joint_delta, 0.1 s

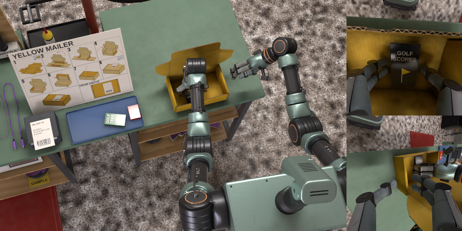R joints 44 -4 62 36 -103 -82, 619 -60 959, -4 62 -79, -5 78 62, 31, tips 0 -24 145, 12 24 147, -12 23 146. L joints 42 -12 54 -9 -97 -76, 618 123 859, 0 0 -100, -11 99 0, 71, tips 0 44 145, 12 -44 146, -12 -44 146. Torso joints 751. Base. Camera -72 378 2583, 33 -9 -94, -17 -99 4

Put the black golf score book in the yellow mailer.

R501500498500500500501t500501500i500499500m500500500 L501499496498502502504t500501500i500497501m500497500 B500500500
